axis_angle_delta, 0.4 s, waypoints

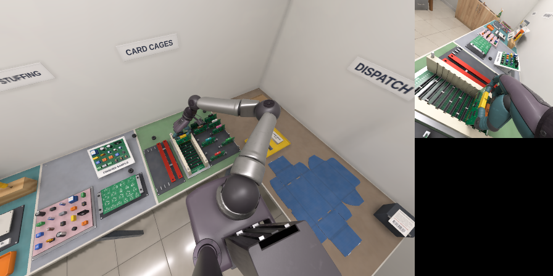R 502 106 120, -5 -1 -100, -15 99 -1, 22, tips 16 21 106, 17 72 107, 6 45 63, -10 43 56, -22 41 51. Base. Camera 9 129 824, 52 -19 -84, -34 -94 0

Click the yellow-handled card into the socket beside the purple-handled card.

position: 0.0 0.0 -3.8; gripper: 0.7; thumb: 0.1 0.7 -0.2; index: 0.1 -0.7 -0.2; middle: 0.0 0.0 0.0; ring: 0.0 0.0 0.0; little: 0.1 -0.1 0.1
